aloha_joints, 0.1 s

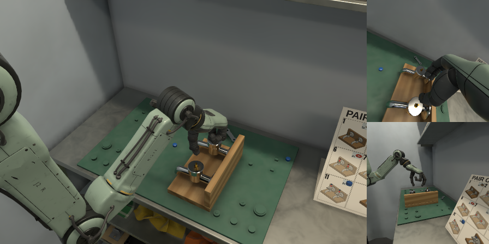R joints 11 2 126 2 -92 -3, 542 -60 166, 0 0 -100, 99 -13 0, 53, tips 19 20 148, 31 92 150, 8 93 150, -13 48 79. Torso joints 755. Base. Camera 7 -443 841, 56 49 -66, 64 -77 -3
[0.187, 0.038, 2.204, 0.036, -1.600, -0.045, 0.46, 0.019, 0.020, 0.148, 0.031, 0.092, 0.150, 0.008, 0.093, 0.150, -0.013, 0.048, 0.079, 0.755, 0.000, 0.000, 0.000]

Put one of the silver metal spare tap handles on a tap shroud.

[0.175, 0.046, 2.186, 0.019, -1.584, -0.022, 0.46, 0.020, 0.020, 0.149, 0.031, 0.092, 0.150, 0.008, 0.093, 0.150, -0.013, 0.048, 0.079, 0.755, 0.000, 0.000, 0.000]
